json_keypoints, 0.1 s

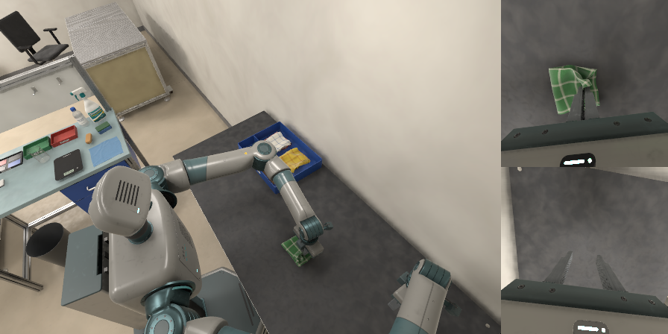R 725 -359 139, 0 0 -100, -98 -18 0, 59. L 538 -51 32, -2 8 -100, 17 -98 -8, 3. Base. Camera 308 -421 1150, 12 63 -77, 93 -35 -13
{"right": {"points": [724.5, -358.9, 258.8, 764.0, -351.5, 139.0, 686.0, -365.7, 138.7]}, "left": {"points": [539.6, -60.8, 152.0, 539.6, -62.7, 31.5, 535.6, -39.7, 33.4]}, "base": [0.0, 0.0, 0.000]}

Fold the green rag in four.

{"right": {"points": [724.5, -358.6, 258.7, 764.0, -351.4, 138.9, 686.0, -365.5, 138.5]}, "left": {"points": [540.0, -60.0, 155.9, 539.7, -60.2, 35.5, 536.3, -40.5, 37.1]}, "base": [0.0, -0.1, 0.000]}
